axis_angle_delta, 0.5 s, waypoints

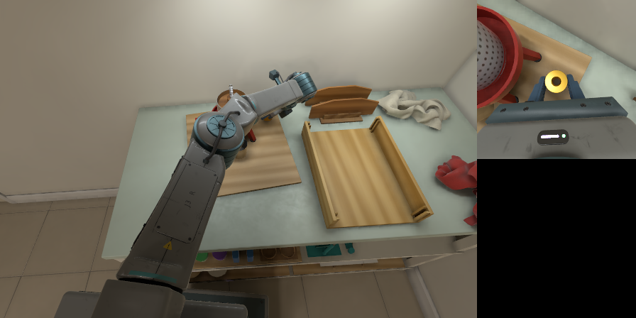R 795 -174 826, 38 38 -84, 71 -71 0, 41. Camera 151 -135 1470, 56 7 -83, 7 -100 -4

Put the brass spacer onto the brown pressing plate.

position: 0.4 -0.9 12.3; rotation: -0.11 -0.10 -0.99 1.1; gripper: 3.2
